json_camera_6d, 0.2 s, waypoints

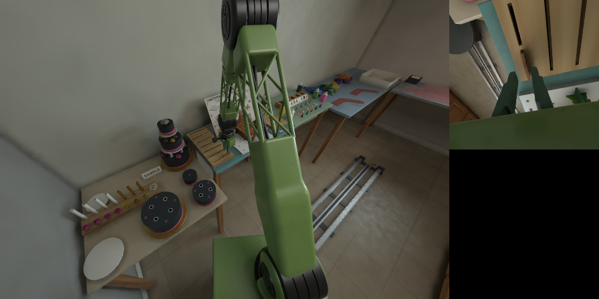R 15 13 988, 0 70 72, -59 -58 57, 26. Base. Camera 1632, 0 -70 -71
{"arm": {"position": [0.015, 0.013, 0.988], "rotation": [-0.811, 0.421, -0.406, -0.585, -0.578, 0.569], "gripper": 0.026}, "base": [0.000, 0.000, 0.000]}

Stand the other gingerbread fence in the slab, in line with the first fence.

{"arm": {"position": [0.000, 0.021, 0.986], "rotation": [-0.811, 0.418, -0.410, -0.586, -0.579, 0.568], "gripper": 0.026}, "base": [0.000, 0.000, 0.000]}
